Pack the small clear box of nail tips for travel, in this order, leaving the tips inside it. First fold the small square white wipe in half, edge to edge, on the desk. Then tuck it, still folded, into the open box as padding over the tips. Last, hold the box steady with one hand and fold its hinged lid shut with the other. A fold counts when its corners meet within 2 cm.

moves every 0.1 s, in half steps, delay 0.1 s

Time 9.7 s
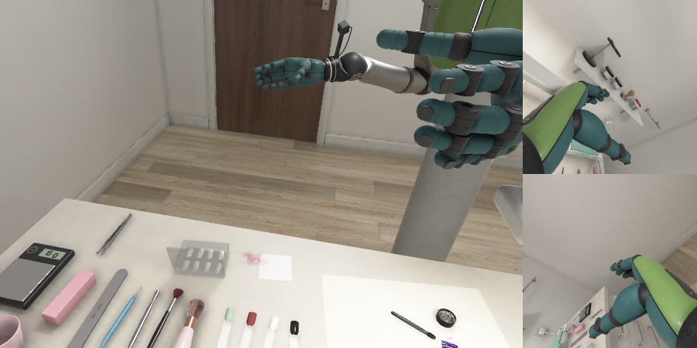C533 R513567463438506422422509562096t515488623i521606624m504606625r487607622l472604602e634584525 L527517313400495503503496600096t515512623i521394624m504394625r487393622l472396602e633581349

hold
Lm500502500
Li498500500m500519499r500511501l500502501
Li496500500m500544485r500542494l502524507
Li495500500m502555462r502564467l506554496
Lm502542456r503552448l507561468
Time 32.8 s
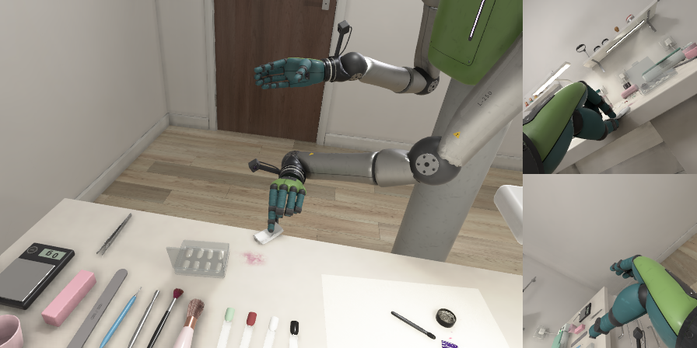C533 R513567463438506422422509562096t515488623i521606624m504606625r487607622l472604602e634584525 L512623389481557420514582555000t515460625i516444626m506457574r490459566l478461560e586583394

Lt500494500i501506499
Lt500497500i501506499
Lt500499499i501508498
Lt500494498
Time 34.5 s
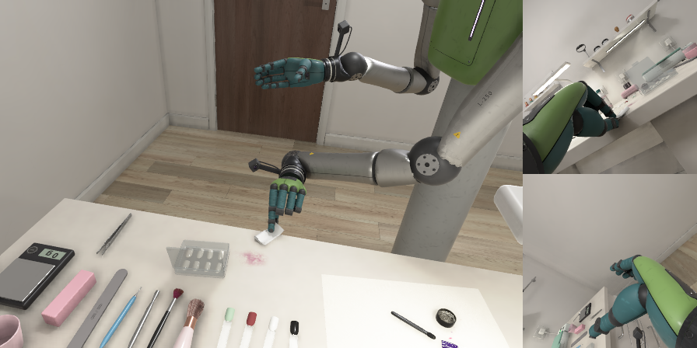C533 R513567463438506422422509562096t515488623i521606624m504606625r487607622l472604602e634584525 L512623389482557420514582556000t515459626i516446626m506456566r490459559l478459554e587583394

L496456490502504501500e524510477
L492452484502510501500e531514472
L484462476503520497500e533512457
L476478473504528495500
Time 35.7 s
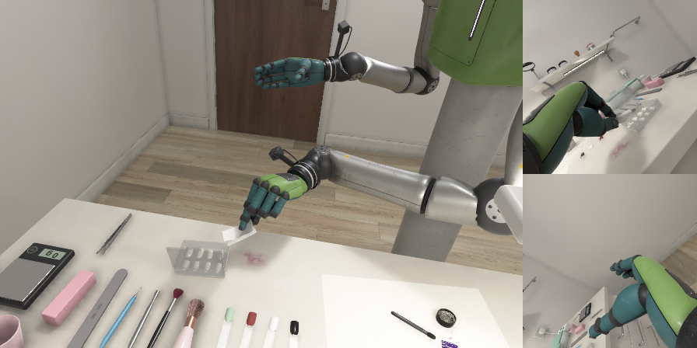C533 R513567463438506422422509562096t515488623i521606624m504606625r487607622l472604602e634584525 L498610376450567444546575548000t515459626i516445626m506456566r490459559l478459554e601584362

L472496469506534496500
L471498471506532496500e503468430
L468508472505526498500e494470446
L469518475505518498500
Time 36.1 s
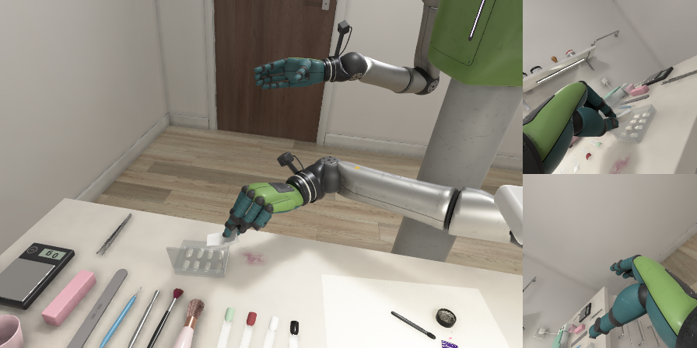C533 R513567463438506422422509562096t515488623i521606624m504606625r487607622l472604602e634584525 L492610370441570460559571538000t515459626i516446626m506456566r490459559l478459554e603579347

L475522481
L479520487500504500500
L484520491
L486518492500500500500
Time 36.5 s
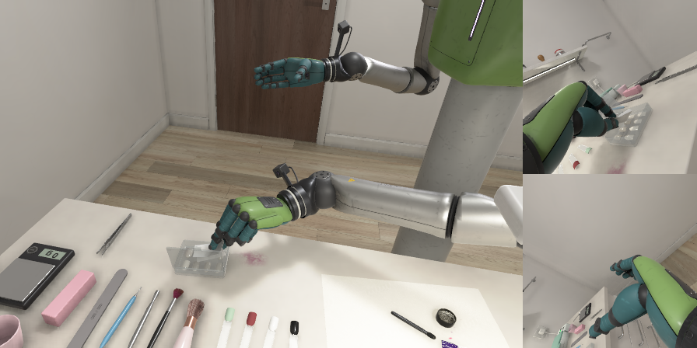C533 R513567463438506422422509562096t515488623i521606624m504606625r487607622l472604602e634584525 L486615366438572467563570534000t515459626i516446626m506456566r490459559l478459554e600576343

L491510496
hold
hold
L502498501509496504500
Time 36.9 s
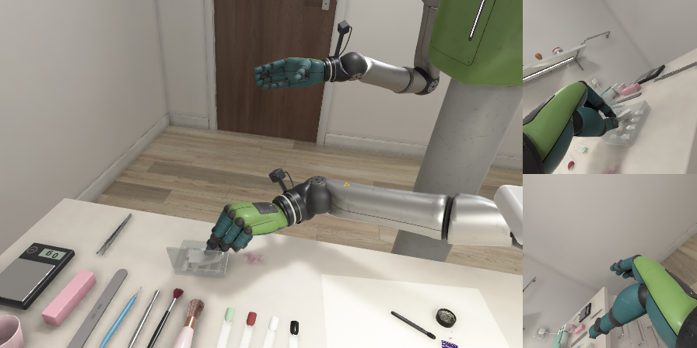C533 R513567463438506422422509562096t515488623i521606624m504606625r487607622l472604602e634584525 L484617365439572467563570534000t515459626i516446626m506456566r490459559l478459554e599576345

L504498502517494507500t500493498i501508498m500501502r500500501l501500501
L503498503522492509500t500501499i500501499m500501505r500500502l501501504
L502498501526490511500m500501507r501503504l500500503
L502498501530490512500t500506499i500495499m500500506r500502504l500500503
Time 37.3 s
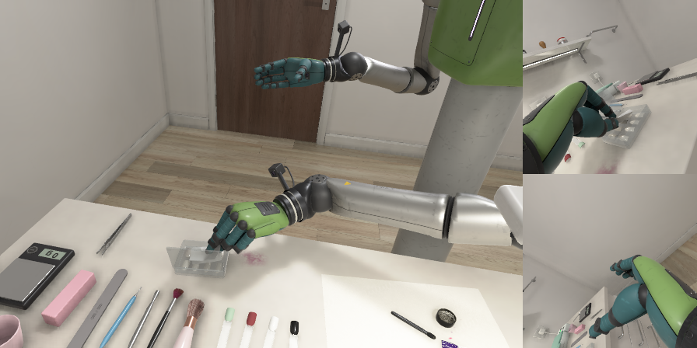C533 R513567463438506422422509562096t515488623i521606624m504606625r487607622l472604602e634584525 L484616365436572473557568546000t515460625i516446626m506457570r490459561l479460556e600577346

L502500501529490514500t500502499i500499499l500500502
L502500501529490514500t500506499i499495499r500500502
L502502501530490512500t500503500i499497500e504506510
L500502500530490512500t500503500i499496500r500499501l500501501e503506510
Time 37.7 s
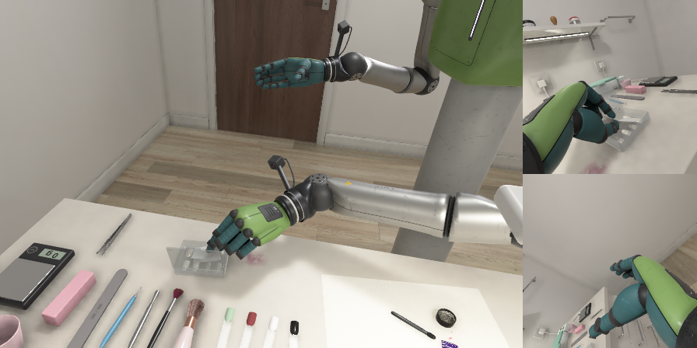C533 R513567463438506422422509562096t515488623i521606624m504606625r487607622l472604602e634584525 L485616366431570484546561565000t515464624i516443625m506456574r490461565l478460558e602579349

L499502502527490513500r500499501e504506512
L499502502527490513500t500501500
L500502500528488511500
L500504500530488512500
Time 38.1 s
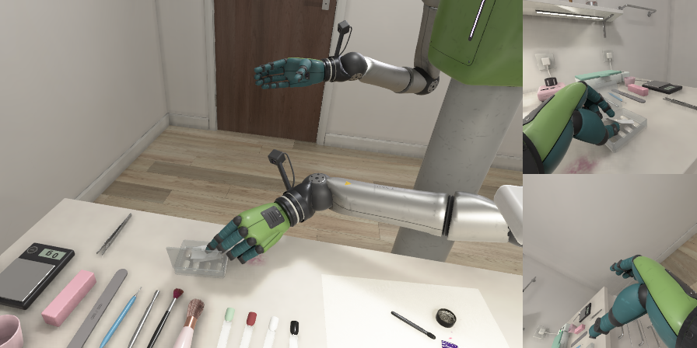C533 R513567463438506422422509562096t515488623i521606624m504606625r487607622l472604602e634584525 L484616366425566493535549579003t515466624i516440625m506456574r490460566l478461559e603581351

L500504500529490514500t500501500
L500504500527490513500
L500502500524492510500
L502492501517494507500
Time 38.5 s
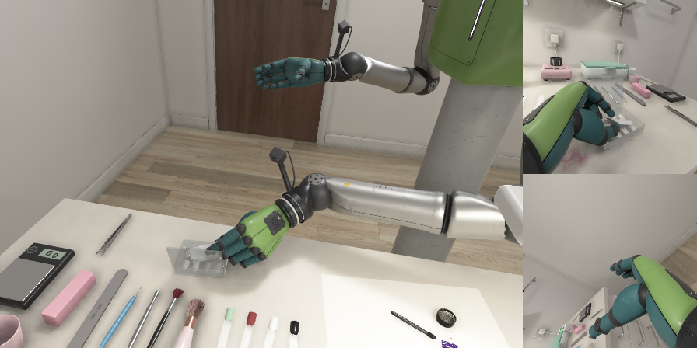C533 R513567463438506422422509562096t515488623i521606624m504606625r487607622l472604602e634584525 L484617367419559500525534591004t515467624i516440625m506456574r490460566l478461559e605583355

L502480501
L500476500502500501500
L500478500e498496488
L500486500
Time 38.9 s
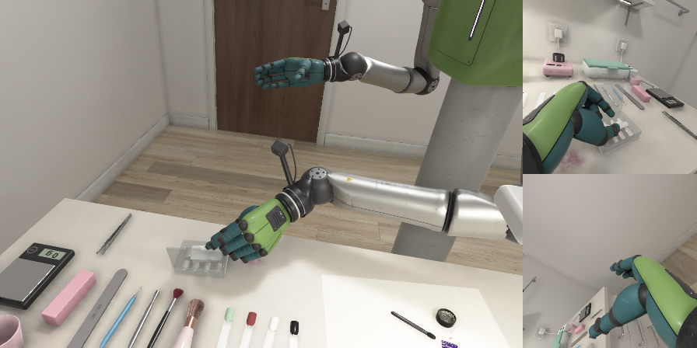C533 R513567463438506422422509562096t515488623i521606624m504606625r487607622l472604602e634584525 L484613367418557502522529593004t515467624i516440625m506456574r490460566l478461559e606583355

hold
hold
hold
L500500500493500491500
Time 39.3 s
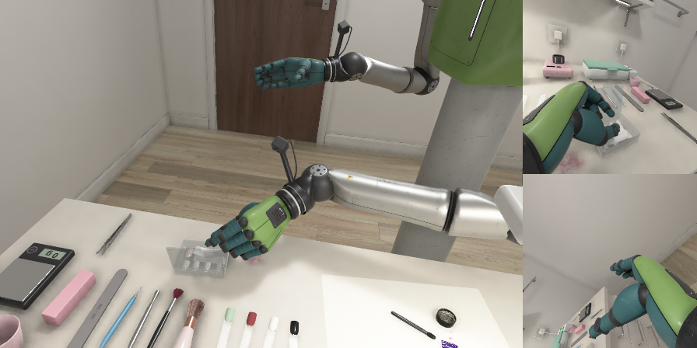C533 R513567463438506422422509562096t515488623i521606624m504606625r487607622l472604602e634584525 L484612367418557502522530593004t515467624i516440625m506456574r490460566l478461559e606583354

L498498499484502481500
L496498500482504475500
L496498500481506473500
L497500501479506472500
